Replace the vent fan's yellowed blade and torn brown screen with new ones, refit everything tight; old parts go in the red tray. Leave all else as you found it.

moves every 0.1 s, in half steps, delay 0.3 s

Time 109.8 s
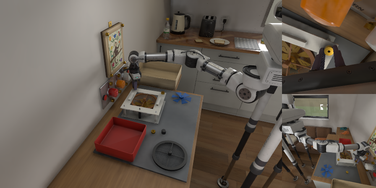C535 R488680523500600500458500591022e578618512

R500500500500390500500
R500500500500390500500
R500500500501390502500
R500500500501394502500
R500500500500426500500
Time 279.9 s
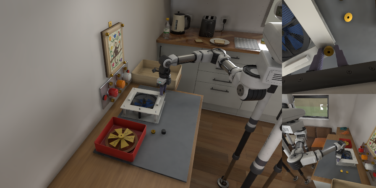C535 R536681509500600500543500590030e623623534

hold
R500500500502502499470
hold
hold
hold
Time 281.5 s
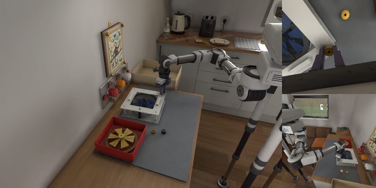C535 R536681509501600500570499572022e623623534

R500500500501618502500
R500500500501618502500
R501500502501620502500
R503500500501620502500e506496501
R503502500501618502500
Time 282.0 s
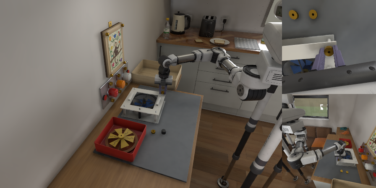C535 R535681509501600500597499474022e622621534

R502502499501618502500
R502502499501618502500
R502502499501618502500
R502502499501618502500
R502502499500618500500
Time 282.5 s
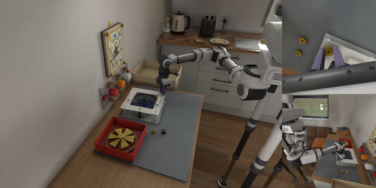C535 R535681509500600499525499403022e623619534

R502502499500618500500
R502502499500618500500e502492499
R502502499500618500500
R500502497501618502500
R500502497501618502500
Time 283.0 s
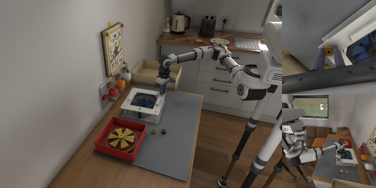C535 R535681509500600500428500431022e623615533

R500502497501618502500
R500502497498618501500
R500502497500614503500e500488497
R500502497501580502500
hold
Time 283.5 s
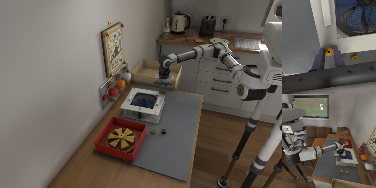C535 R536681509500600500404500529022e623611532

R500502497500508500500
hold
hold
R500500500500500500500
hold
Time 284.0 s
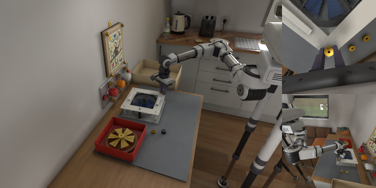C535 R536681509500600500436500577022e623609532

hold
hold
R500500500500500500510
R500500500500500500508
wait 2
R500500500500498500500
R499500498500468500500
R499502498500422500500
R499502498500392500500
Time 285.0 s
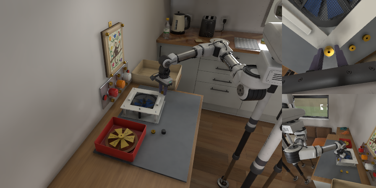C535 R536681509500600500436500577030e623609532

R502500499500384500500
R502500499500382500500
R500500500500382500500
R500500500502382499500
R500500500502382499500
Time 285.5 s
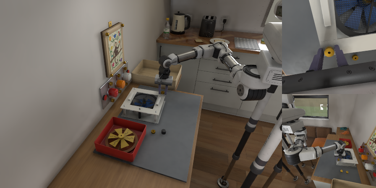C535 R536681509500600500401500511030e623612532

R500500500499382498500e500518503
R498500501499382498500
R500500500500382500500
R500500500500382500500
R500500500500382500500
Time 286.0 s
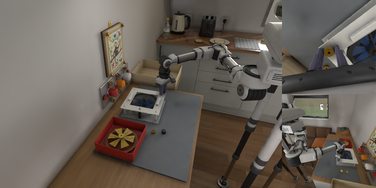C535 R536681509500600499442500419030e623616533

R500500500502382499500
R500500500502382499500
R500500500499382498500
R500500500499382498500
R500500500500382500500
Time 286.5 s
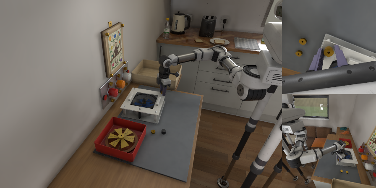C535 R536681509500600500542500409030e623619534

R500500500500382500500
R500500500500382500500e498516501
R500500500502382499500
R500502500502382499500
R500500500499382498500
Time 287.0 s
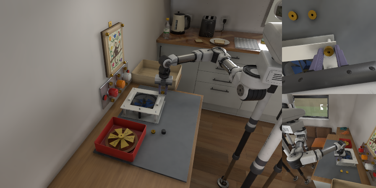C535 R536681509500600500600500493030e623621534

R500500500499382498500
R500500500500382500500
R500500500502382499500
R500500500502412499500
R500500500500458500500
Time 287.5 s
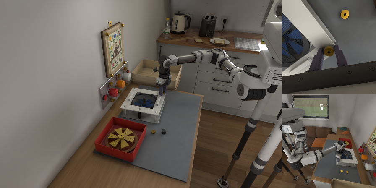C535 R536681509500600500555500583030e623624534

R500500500500488500500
hold
R500500500
R500500500500502500470
hold
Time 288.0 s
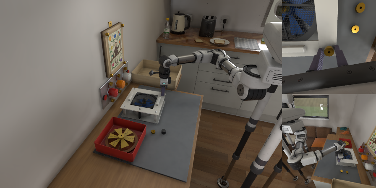C535 R536681509500600500507500600030e623624534

hold
hold
hold
hold
hold
